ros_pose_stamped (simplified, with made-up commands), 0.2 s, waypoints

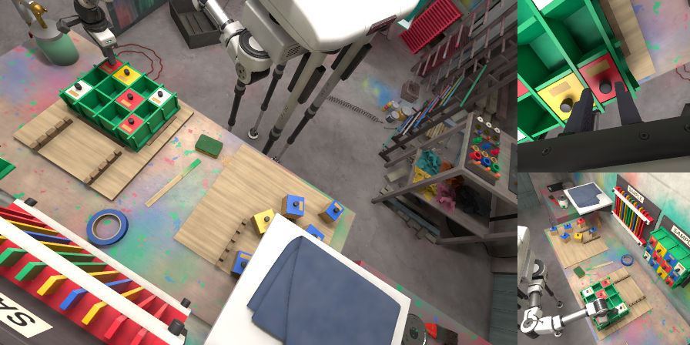R 639 -301 1023, 1 0 -100, 13 -99 0, 30. Base. Camera 748 466 1753, -38 -16 -91, -78 59 22
pose: {position: {x: 0.6387, y: -0.3008, z: 1.0231}, orientation: {x: 0.998, y: 0.063, z: 0.006, w: 0.002}}
gripper: {position: 0.0302}
base: {forward: 0.0000, left: 0.0000, turn_left: 0.000}

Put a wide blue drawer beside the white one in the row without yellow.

pose: {position: {x: 0.6287, y: -0.2704, z: 1.0358}, orientation: {x: 0.994, y: 0.107, z: 0.006, w: 0.002}}
base: {forward: 0.0001, left: 0.0000, turn_left: 0.000}
